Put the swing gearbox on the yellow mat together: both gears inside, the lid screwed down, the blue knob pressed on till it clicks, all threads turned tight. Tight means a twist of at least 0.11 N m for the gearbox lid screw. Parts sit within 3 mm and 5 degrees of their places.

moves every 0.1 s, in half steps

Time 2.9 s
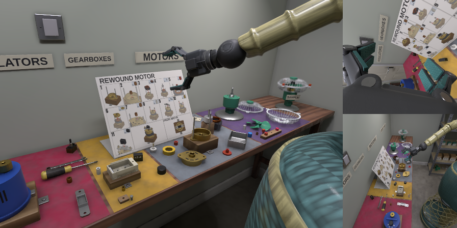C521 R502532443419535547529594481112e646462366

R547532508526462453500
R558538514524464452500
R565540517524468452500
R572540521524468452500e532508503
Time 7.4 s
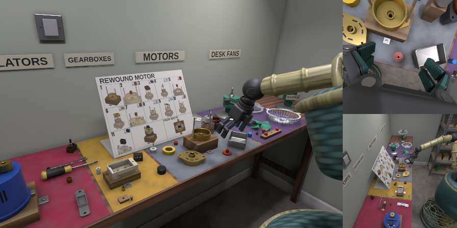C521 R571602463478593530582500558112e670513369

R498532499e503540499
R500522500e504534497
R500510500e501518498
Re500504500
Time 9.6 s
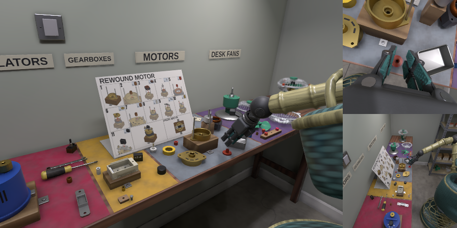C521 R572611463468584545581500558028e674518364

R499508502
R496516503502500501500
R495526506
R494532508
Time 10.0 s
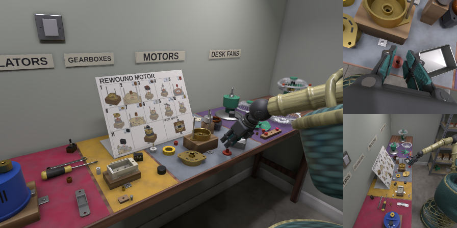C521 R572614464468583545581500558028e672518365

R494532508
R495526506
R496514503
R497508501e495502504
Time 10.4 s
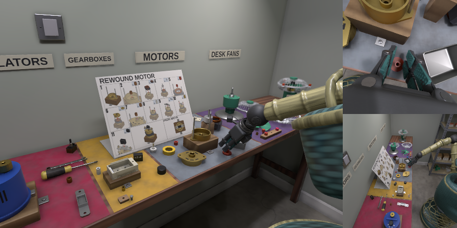C521 R571620465468583545581500558028e669518367

Re498502504
hold
hold
R500500500
R500500500500500500482
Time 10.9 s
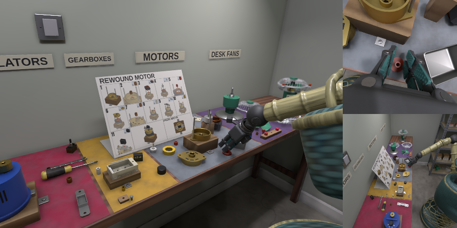C521 R570620465468583545581500558028e669518368

hold
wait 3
R500500500500500500495
hold
hold
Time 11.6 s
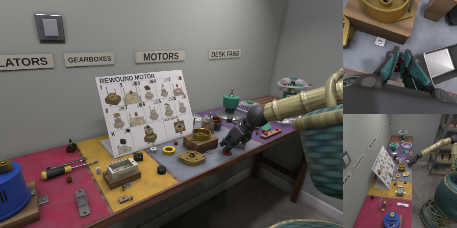C521 R571620466468583545581500558014e669518368

R500494500
R499488497
R500476491
R501466485
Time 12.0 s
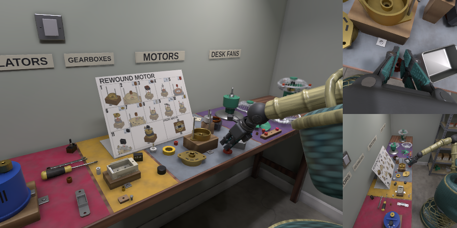C521 R571617464468583545581500558014e670518366

R500454473e520492470
R500446460e524490461
R501444449e524486454
R499446444e521486450
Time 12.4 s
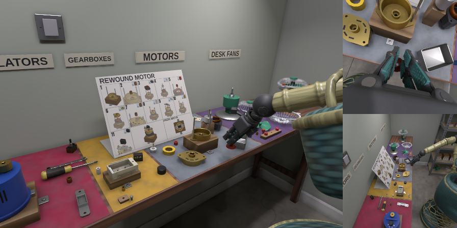C521 R571605455467583546581500558014e675515357

R498456447e518488455
R499466457e515492465
R500478469e512496477
R499486479e507498486
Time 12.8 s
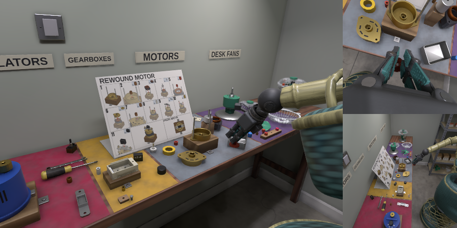C521 R571598446467583545581500558014e678513349

Re503500495
hold
hold
R500500500501500498500
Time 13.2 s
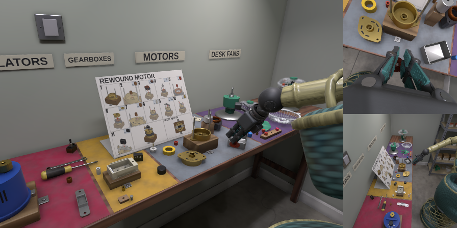C521 R571598446467583545581500558014e678513348

hold
hold
B500500505
B500500513
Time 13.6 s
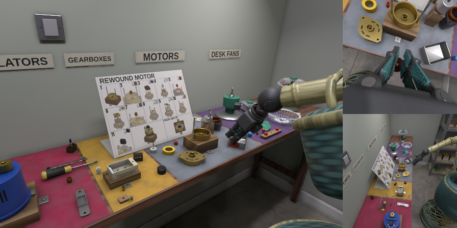C521 R569598446467583545581500559014e678513348

B500500523
R496500500 B500500531
B500500540
B500500548
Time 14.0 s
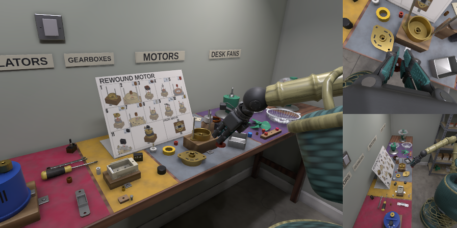C521 R552598444463583541574500567014e671513358

B500500555
R496500498 B500500562
B500500567
B500500571
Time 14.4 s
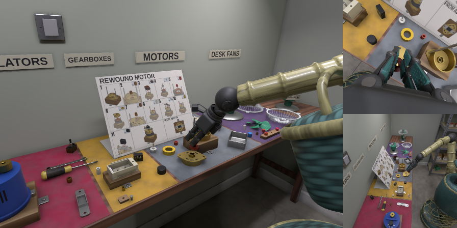C521 R522598437456583533560500580014e656512375

B500500575
B500500578
B500500580
B500500580
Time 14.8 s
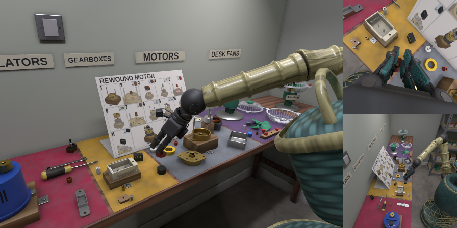C521 R487598421449583522539499592014e633512392

R498498499 B500500580
B500500577
B500500575
B500500571
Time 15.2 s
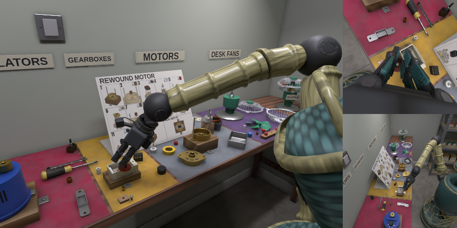C521 R458598397445583509516499599014e606512404

B500500566
R502500501 B500500561
B500500554
B500500545
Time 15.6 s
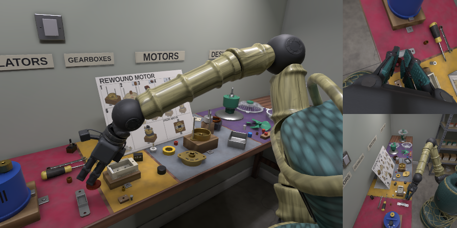C521 R441598376445583500498499600014e584512408

B500500537
B500500529
R502500501 B500500521
B500500512
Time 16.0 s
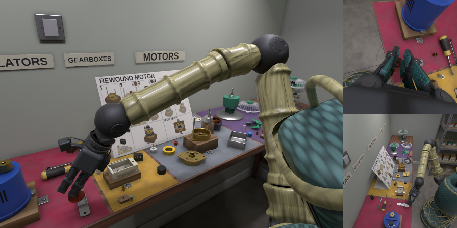C521 R434598365445583495490499600014e573512409

R504498502e502506510
R502498501
hold
hold
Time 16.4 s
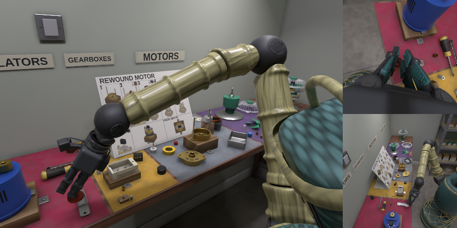C521 R434598365445583495490500599014e572513410

hold
R500500500
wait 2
R504496506500498500500
R507492517500496500500
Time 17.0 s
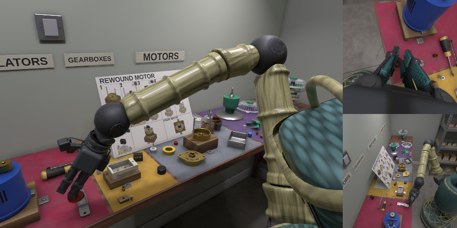C521 R434598365445583495489499599014e573514411

R517490533500494500500
R525488548500490500500
R531486567500484500500
R537488582500478500500e553580603
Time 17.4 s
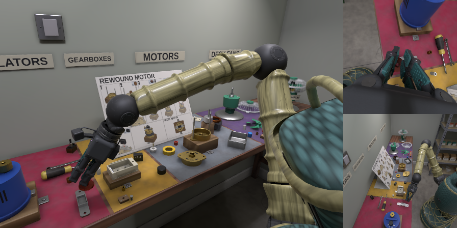C521 R440595376445583490481499598014e581521423

R541492591500474500500
R542496593500474500500
R542498589500474500500
R540500585501474498500e545588570
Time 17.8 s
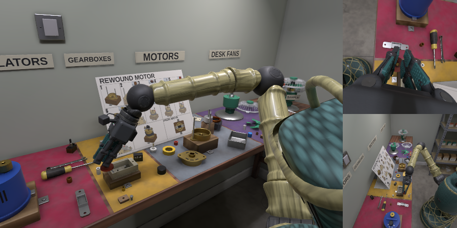C521 R449594396448583479462500593014e594542444

R540506585501476498500
R537514582501478498500
R532518566500484500500
R524524550500488500500
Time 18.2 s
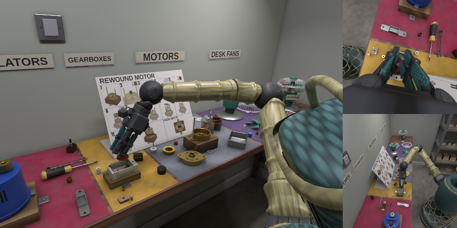C521 R458597413452583471448500585014e603558455

R515526532501492498500
R505524516
R501518503
R501510498
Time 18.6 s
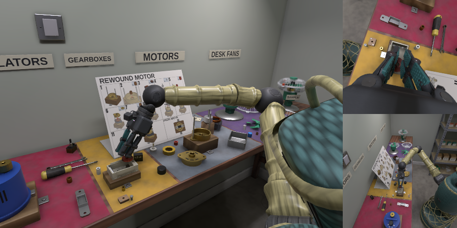C521 R460602418454583469445500583014e604563457

hold
hold
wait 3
R499500497
hold
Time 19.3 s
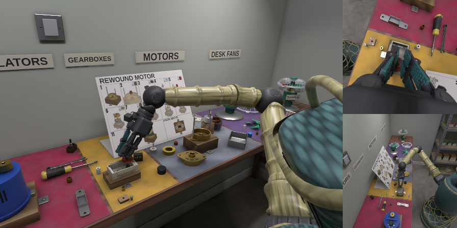C521 R460603418454583469445500583014e605563457

R499498497
hold
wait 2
R497500496
R495500493
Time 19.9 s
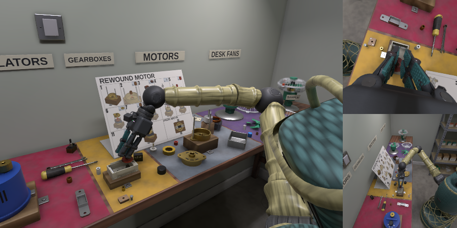C521 R460603418454583469445500583014e604563457

R491500491
R491500491
R493502492
R494504495
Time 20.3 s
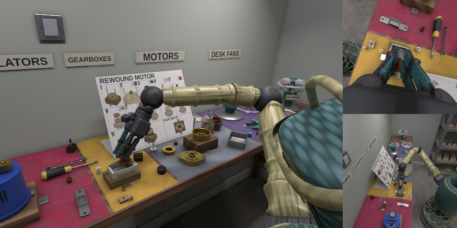C521 R458603416454583469445500583014e602561456

R496506495
R499510497
R501510498
R500510500e497508505
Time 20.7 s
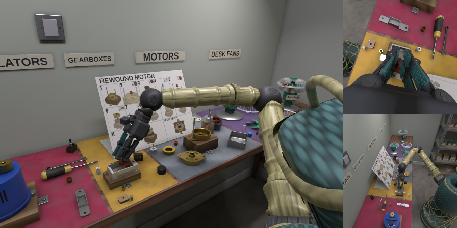C521 R458605416454583469445500583014e602561456

R498510499e497508505
R499512497e498506504
R501510498
R500510500
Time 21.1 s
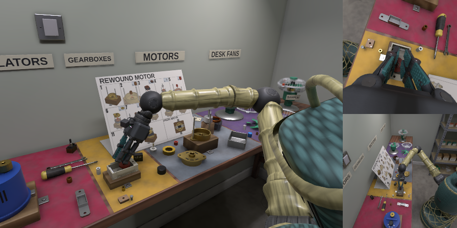C521 R458608415454583469445500583014e602563457

R500510500
R500510500
R501508498
R501510498
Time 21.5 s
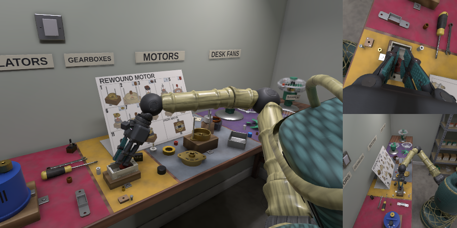C521 R458610416454583469445500583014e602563458

R498510499
R498510499
R501510498
R501510498
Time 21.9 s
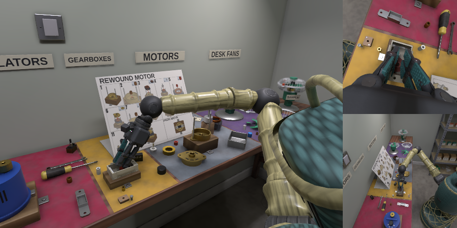C521 R458612416454583469445500583014e602564458

hold
hold
R498504499501500498510
R498504499501500498504
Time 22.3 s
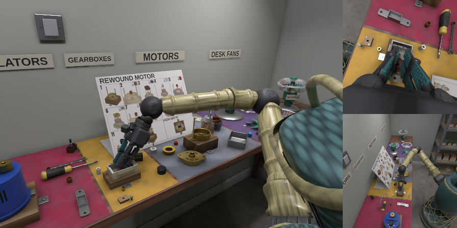C521 R458613416454583469445500583018e601564458

hold
hold
hold
hold
R501492498
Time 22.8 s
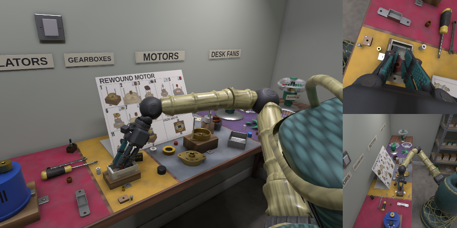C521 R457613416454584469445500583019e601564458

R502486501
R504476509500506500500
R510468521500514500505
R519466537500528500500e538508497
